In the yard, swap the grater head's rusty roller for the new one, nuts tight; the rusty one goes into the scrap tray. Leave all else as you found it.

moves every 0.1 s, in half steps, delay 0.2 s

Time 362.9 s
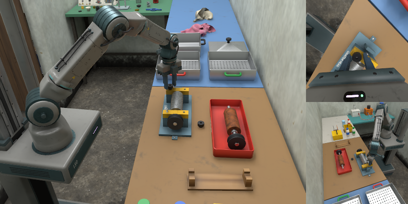C533 R510676546500600500573500568038e461576486

R500500500498388500500
R500500500498388498500
R500500500500398500500
R498500500500436500500
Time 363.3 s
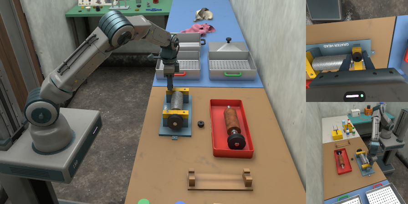C533 R510676546500600500499500600038e466579480

hold
hold
R500500498500500500500
hold
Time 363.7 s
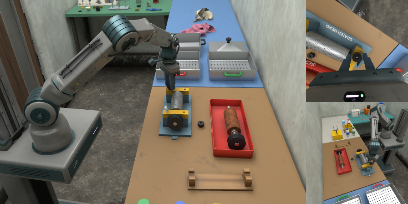C533 R510676546500600500451500587038e469582477

hold
R500500500500500500461
hold
hold
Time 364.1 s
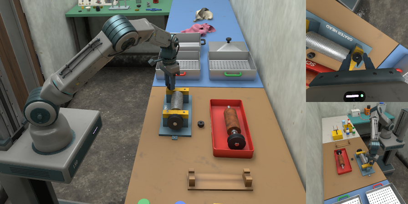C533 R510676546500600500451500587038e469582477

hold
R500500500500508500500
R500500500500548500500
R500500500502588502500
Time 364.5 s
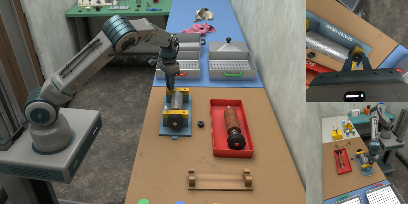C533 R510676546500600500451500587027e469582477

R500500500502606500500
R500500500502610500500
R500500500502612500500
R502500500502612500500
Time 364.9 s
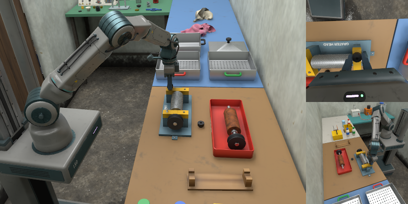C533 R510676546500600499514501599027e466579481

R502498500502612500500
R500498500502610500500
R500498500502610498500
R500498500502612498500
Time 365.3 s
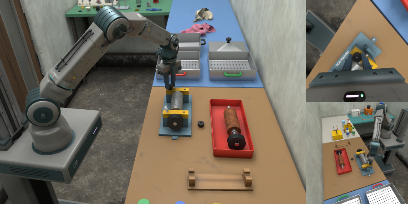C533 R510677546499600499583501555027e461576486

R500498500502612498500
R500498500502610498500e472490530
R500498500502610498500
R500498500502610498500
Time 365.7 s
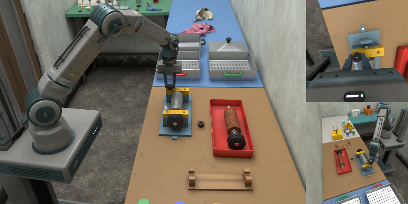C533 R510677546499600499597501475027e457575492

R500498500502610498500
R500498500502612498500
R500498500502612498500
R500498500502610498500
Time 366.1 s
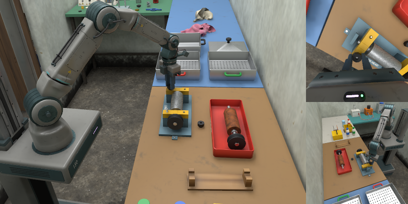C533 R510677546499600500547500412027e452574498

R500498500502610498500
R500498500502610498500
R500498500502612498500
R500498502502612498500
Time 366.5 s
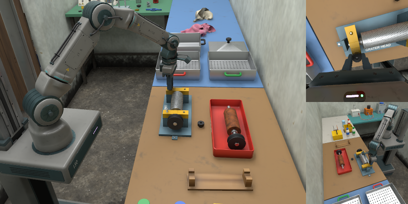C533 R510677546499600500465500406027e448574504

R498498502500610498500
R498496502502610498500
R500496502502610498500
R500496502502610498500
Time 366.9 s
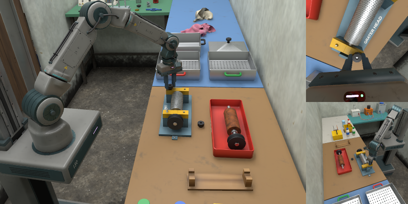C533 R510677546499600500407499463027e443575509

R500496502502612498500
R500496502502612498500
R500496502502610498500
R500496502502604498500e476516532
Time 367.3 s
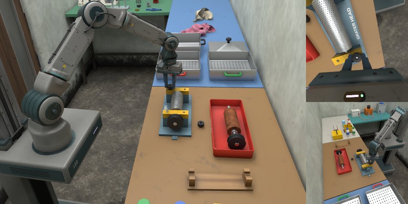C533 R510677546499600500410499544027e439577515

R498496502500568498500
R498498500500528498500
hold
R496498501
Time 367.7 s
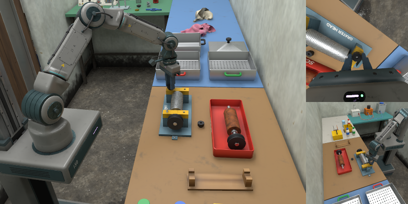C533 R510677546500600500450500586029e435580521

R496498501500502500513
hold
hold
hold
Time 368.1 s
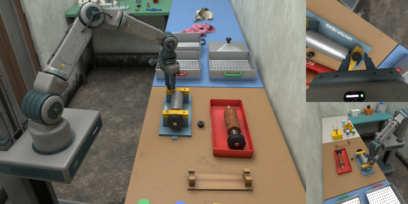C533 R510677546500600500451500587042e435580521

R502498498
R501480496500496500500
R506462487500486500500
R525468460498456500500
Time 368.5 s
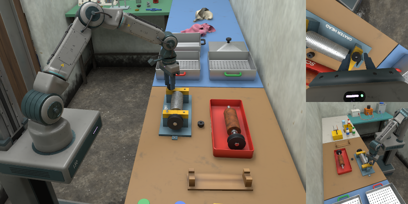C533 R510676546500600500451500587042e435579521

R545486433498424500500
R555496420498408500500
R555496418500404500500
R551496418500402500500
